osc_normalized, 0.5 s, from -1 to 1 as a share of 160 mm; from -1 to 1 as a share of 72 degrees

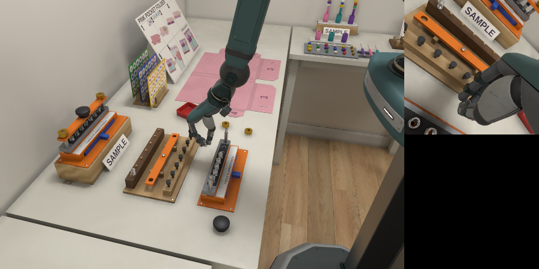R 519 -105 884, -18 5 -98, 95 -25 -19, 3, tips 15 37 124, 24 54 126, 6 57 125. Base. Camera 469 657 1486, 6 -79 -60, -100 -8 0

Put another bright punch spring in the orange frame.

[-0.254, 0.011, -0.041, 0.021, 0.081, -0.014, 1.00, 0.000, -0.012, 0.006, 0.002, 0.009, 0.001, 0.000, 0.005, 0.007, 0.000, 0.000, 0.000]
